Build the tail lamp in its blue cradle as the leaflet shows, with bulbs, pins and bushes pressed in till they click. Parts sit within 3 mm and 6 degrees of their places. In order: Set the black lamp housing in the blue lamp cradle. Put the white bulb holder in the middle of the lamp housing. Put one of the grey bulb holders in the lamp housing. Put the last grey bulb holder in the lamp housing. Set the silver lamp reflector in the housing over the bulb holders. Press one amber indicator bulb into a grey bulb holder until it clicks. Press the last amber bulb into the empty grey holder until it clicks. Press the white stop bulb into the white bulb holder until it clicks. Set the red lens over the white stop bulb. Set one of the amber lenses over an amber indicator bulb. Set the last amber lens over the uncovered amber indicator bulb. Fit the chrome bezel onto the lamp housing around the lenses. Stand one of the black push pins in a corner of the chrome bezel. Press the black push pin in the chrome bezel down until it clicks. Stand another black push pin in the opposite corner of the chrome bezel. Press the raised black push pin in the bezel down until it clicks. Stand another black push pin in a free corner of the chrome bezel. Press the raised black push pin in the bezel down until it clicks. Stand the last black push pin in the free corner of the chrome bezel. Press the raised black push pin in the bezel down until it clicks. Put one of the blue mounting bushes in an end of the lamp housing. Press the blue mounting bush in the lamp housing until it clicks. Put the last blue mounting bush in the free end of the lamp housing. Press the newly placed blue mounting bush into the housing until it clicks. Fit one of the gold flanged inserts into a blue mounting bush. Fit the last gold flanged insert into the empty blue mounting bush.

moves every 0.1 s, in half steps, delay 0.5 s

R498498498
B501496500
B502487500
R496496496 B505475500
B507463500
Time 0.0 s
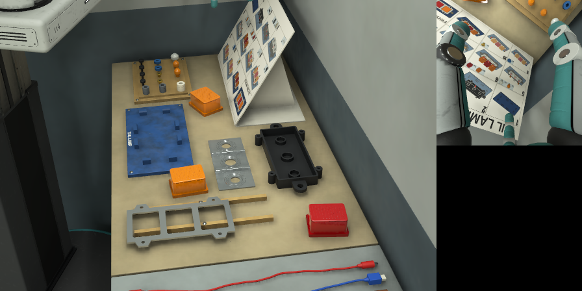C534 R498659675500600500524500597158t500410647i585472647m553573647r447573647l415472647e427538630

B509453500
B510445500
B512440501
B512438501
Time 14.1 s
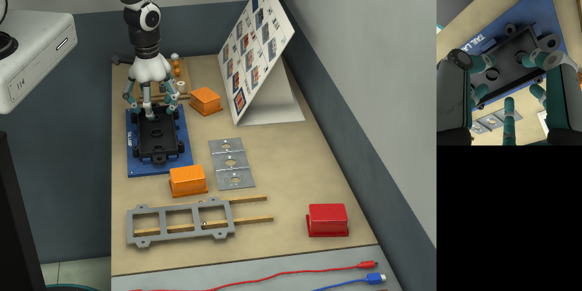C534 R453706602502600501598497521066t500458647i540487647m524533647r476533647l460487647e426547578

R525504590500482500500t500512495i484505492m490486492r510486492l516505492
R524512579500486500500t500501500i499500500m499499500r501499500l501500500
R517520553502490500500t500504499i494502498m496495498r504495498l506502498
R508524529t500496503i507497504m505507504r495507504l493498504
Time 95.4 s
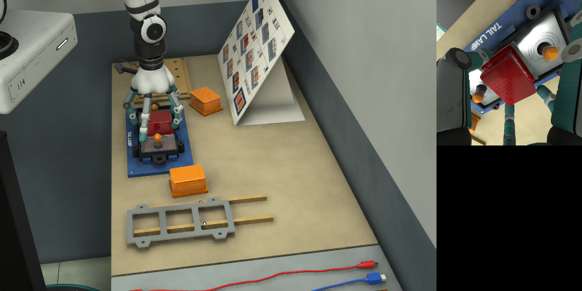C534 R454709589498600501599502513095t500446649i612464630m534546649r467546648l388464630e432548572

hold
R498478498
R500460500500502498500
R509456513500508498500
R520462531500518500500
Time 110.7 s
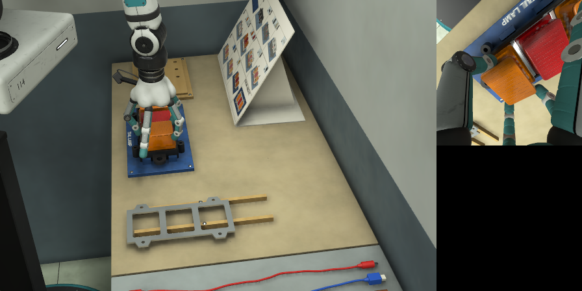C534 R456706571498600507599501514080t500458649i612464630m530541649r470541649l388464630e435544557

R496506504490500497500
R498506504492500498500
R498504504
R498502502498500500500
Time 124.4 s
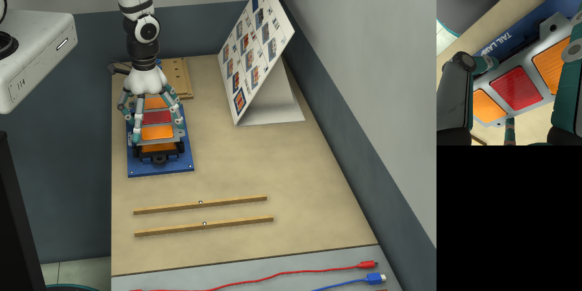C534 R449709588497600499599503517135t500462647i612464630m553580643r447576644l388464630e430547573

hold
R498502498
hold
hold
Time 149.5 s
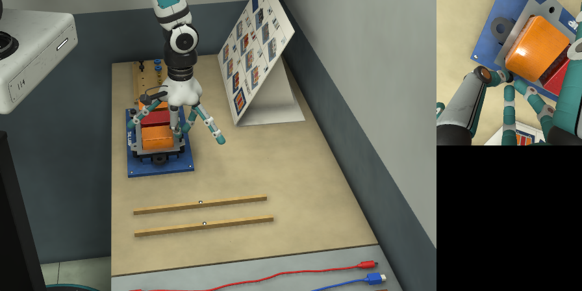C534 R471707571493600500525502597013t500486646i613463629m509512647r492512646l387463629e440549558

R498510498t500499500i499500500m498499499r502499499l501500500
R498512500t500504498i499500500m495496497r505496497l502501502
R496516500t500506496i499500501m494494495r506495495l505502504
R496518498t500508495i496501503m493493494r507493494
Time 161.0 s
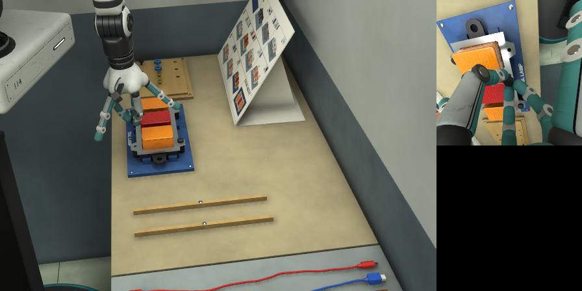C534 R442700575507600502447502585013t500484646i606465635m508511646r491511646l396466637e422538564

R516498495 B492500500
R516498495 B491500500
R514498495 B491500500
R514498495 B491500500
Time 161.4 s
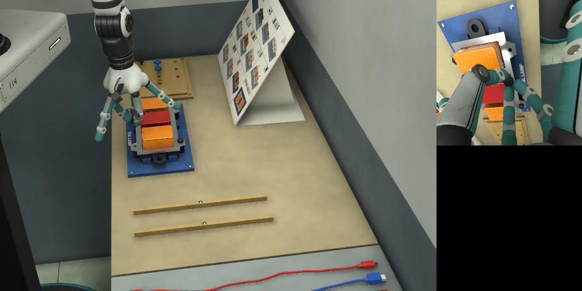C534 R442701575507600501447503585013t500484646i606465635m508511646r491511646l396466637e420538564

R516498493 B491500500
R516498493 B491500500
R516498495 B491500500
R516496495 B491500500
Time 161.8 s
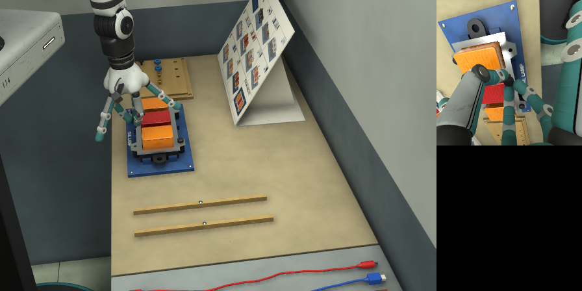C534 R443701575507600501447503585013t500484646i606465635m508511646r491511646l396466637e418539564

R514496495 B492500500
R512498495 B493500500
R512500495 B493500500
R512498495 B493500500
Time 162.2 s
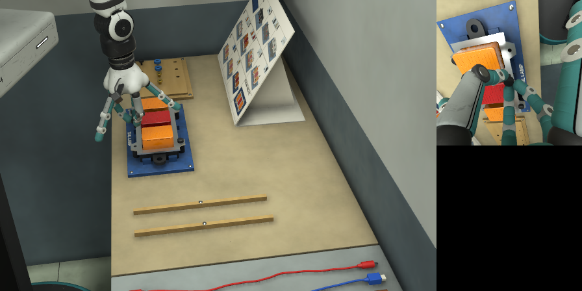C534 R442701575507600502447502585013t500484646i606465635m508511646r491511646l396466637e416539563

R508498496 B494500500
R506498496 B495500500
R506498496 B496500500
R506498496 B496500500
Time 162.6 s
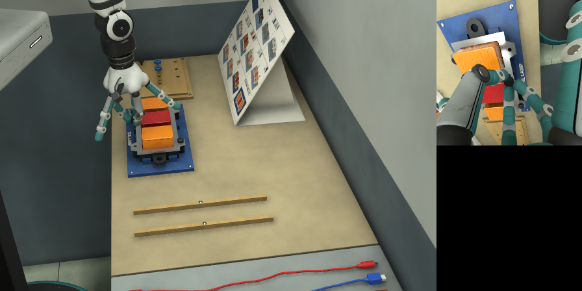C534 R442700575507600502447502585013t500484646i606465635m508511646r491511646l396466637e414540563

R504498496
B498500500
R500498498
hold
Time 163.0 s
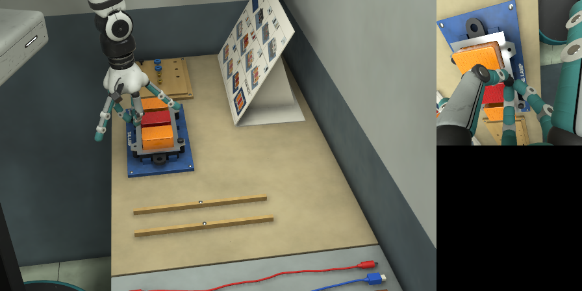C534 R442700575507600502447502585013t500484646i606465635m508511646r491511646l396466637e412540563

hold
hold
hold
R498496498e490502497
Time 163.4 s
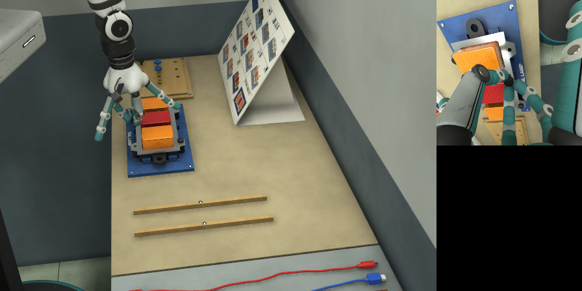C534 R442700575507600502447502585013t500484646i606465635m508511646r491511646l396466637e411540563

Re482504493
Re476508491
Re472508490
Re469512488
Rm500499500e467514488
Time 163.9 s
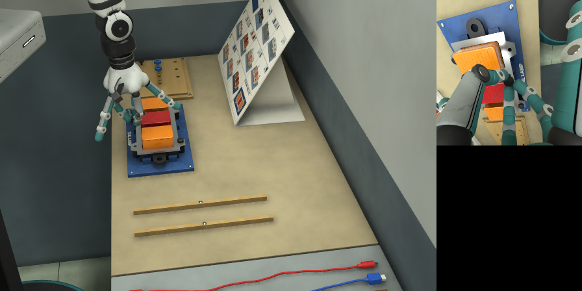C534 R442700575507600502447502585013t500484646i606465635m508511646r491511646l396466637e411540563

Re465514486
Re465516486
Re467518488
Rr500499500e469518488
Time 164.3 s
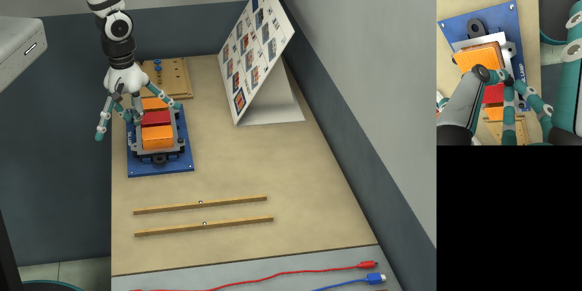C534 R442700575507600502447502585013t500484646i606465635m508511646r491511646l396466637e405542560

Re472516490
R498500500e478514493
Re486512495
Rm499499499
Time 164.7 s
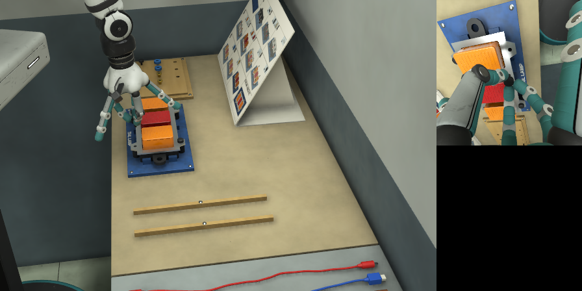C534 R442700575507600502447502585013t500484646i606465635m509511646r492511646l396466637e397546557

R498500498
hold
hold
hold
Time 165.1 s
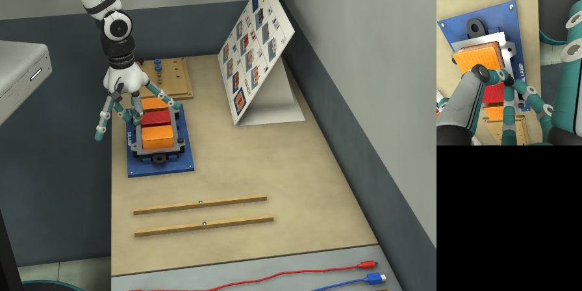C534 R442700575507600502447502585013t500484646i606465635m509511646r491511646l396466637e392549554

R497508478500502500500
R496520458m499500500
R498530456500504500500
R498532468r501498499
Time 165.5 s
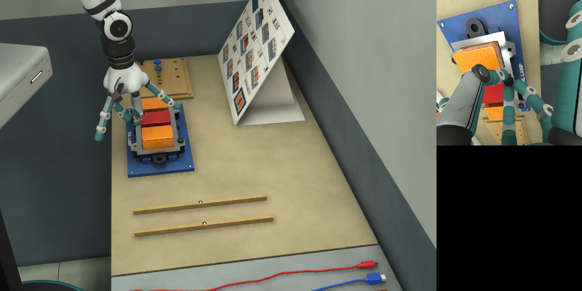C534 R442700575507600502447502585013t500484646i606465635m508511646r491511646l396466637e392549554

R497522484500502500500
hold
R498500498r501499499
R498498498m500499499
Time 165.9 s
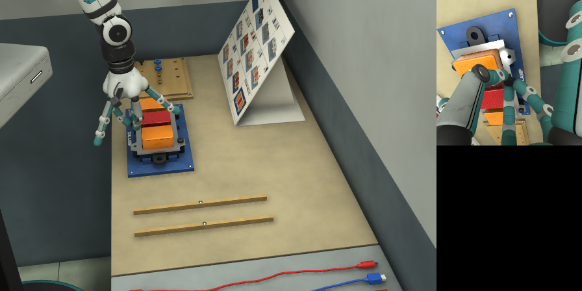C534 R442703571507600501448502585013t500484646i606465635m508511646r491511646l396466637e394549553

hold
hold
Rm500499500
R496498500
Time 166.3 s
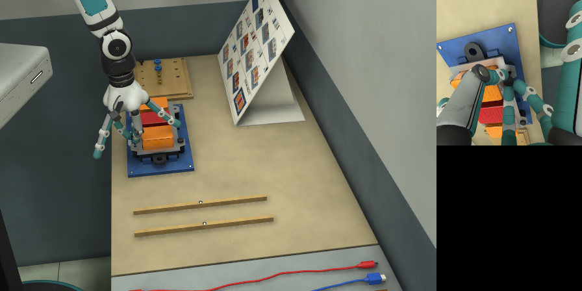C534 R442707567506600502450502586013t500484646i606465635m508512646r491511646l396466637e399552553

hold
hold
hold
R498502498
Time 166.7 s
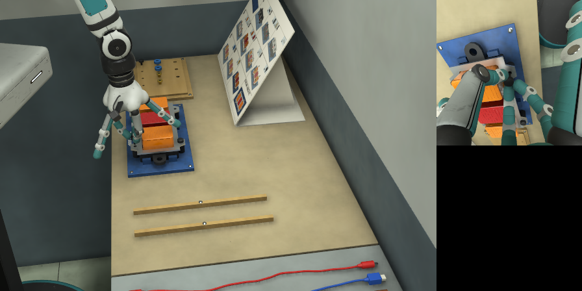C534 R442707567506600501450502586013t500484646i606465635m508511646r491511646l396466637e399552553

R496506498
R496508498
R498508498500500498500
R500508500
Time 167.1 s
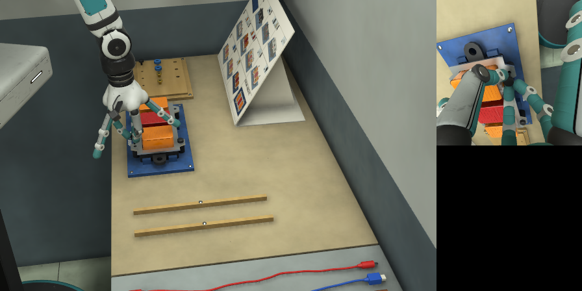C534 R442707567507600501450502586013t500484646i606465635m508511646r491511646l396466637e399552553

R500508500
hold
R498500500
hold
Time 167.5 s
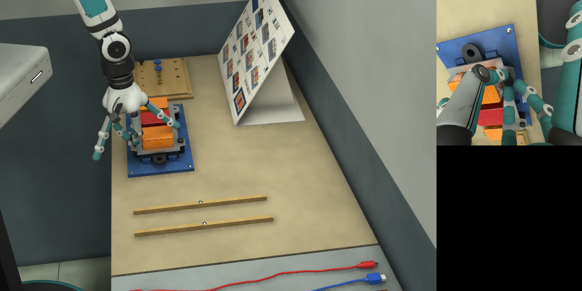C534 R442709567507600501450502586013t500484646i606465635m508511646r491511646l396466637e400553554

hold
R498500498r501500500l497499497
Rt500501500r501500500l499500499
Rt500499500m500501500r499500500l499500500
